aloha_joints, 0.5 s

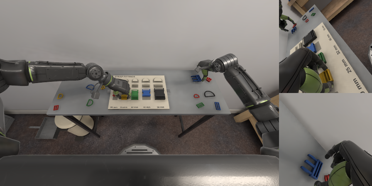R joints 34 48 -30 89 36 -65 12, 564 -384 38, 2 -20 -98, 100 10 0, 40, tips 15 9 124, 15 85 125, 7 44 74, -10 40 66, -21 39 59. L joints 86 43 -113 104 107 -35 -44, 408 87 26, 1 0 -100, 0 100 0, 15, tips 14 -25 124, 15 -68 125, 7 -44 65, -9 -41 58, -21 -39 53. Torso joints 414. Base. Head 0 57. Camera 94 -1 569, 54 0 -84, 0 -100 0
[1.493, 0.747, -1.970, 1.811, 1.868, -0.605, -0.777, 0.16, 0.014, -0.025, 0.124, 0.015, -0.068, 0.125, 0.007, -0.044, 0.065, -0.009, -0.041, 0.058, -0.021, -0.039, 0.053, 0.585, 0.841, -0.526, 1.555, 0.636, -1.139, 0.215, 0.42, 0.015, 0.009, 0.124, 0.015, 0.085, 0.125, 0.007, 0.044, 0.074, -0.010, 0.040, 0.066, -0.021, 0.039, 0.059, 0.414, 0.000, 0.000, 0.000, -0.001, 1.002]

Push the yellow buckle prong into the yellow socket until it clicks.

[1.499, 0.748, -1.969, 1.818, 1.869, -0.611, -0.770, 0.22, 0.014, -0.022, 0.124, 0.015, -0.072, 0.125, 0.007, -0.044, 0.067, -0.009, -0.040, 0.060, -0.021, -0.039, 0.054, 0.556, 0.823, -0.536, 1.530, 0.599, -1.089, 0.223, 0.42, 0.015, 0.009, 0.124, 0.015, 0.085, 0.125, 0.007, 0.044, 0.074, -0.010, 0.040, 0.066, -0.021, 0.039, 0.059, 0.414, 0.000, 0.000, 0.000, 0.000, 1.002]
